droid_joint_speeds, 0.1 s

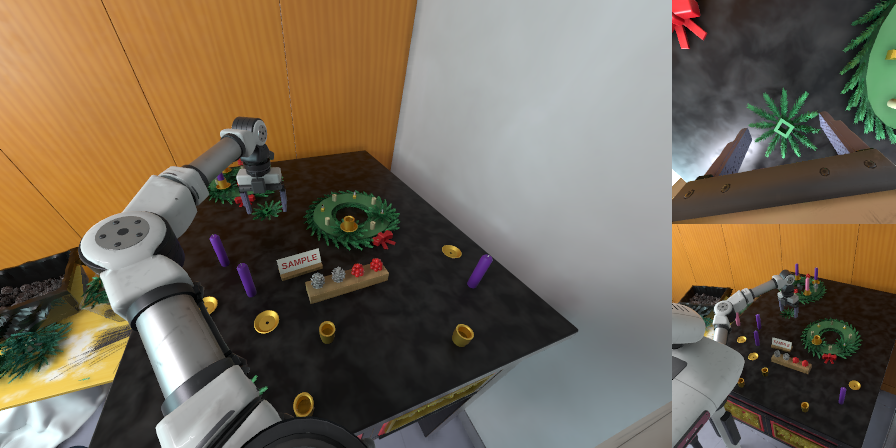R joints -33 106 89 66 76 97 -22, 866 -9 80, 1 0 -100, -21 -98 0, 95. Torso joints 668. Base. Head -18 38. Camera 252 -27 472, 75 -25 -62, -31 -95 0

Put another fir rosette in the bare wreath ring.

[0.49, 0.05, 0.09, -0.24, -0.03, 0.01, -0.88, 0.16, 0.000, 0.000, 0.000, 0.00, 0.00, 0.00]
